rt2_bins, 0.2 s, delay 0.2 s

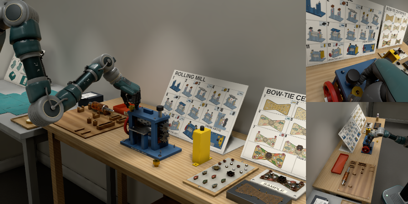R 291 -513 163, 21 0 -98, 5 -100 1, 6, tips 17 32 124, 15 61 125, 6 44 67, -10 40 60, -21 39 54. Base. Camera -1207 -813 648, 95 13 -29, 14 -99 0

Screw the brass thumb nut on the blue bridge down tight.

0 128 128 128 128 128 101 255 128 128 128 128 128 128 128 128 127 128 129 127 128 129 127 128 128 128
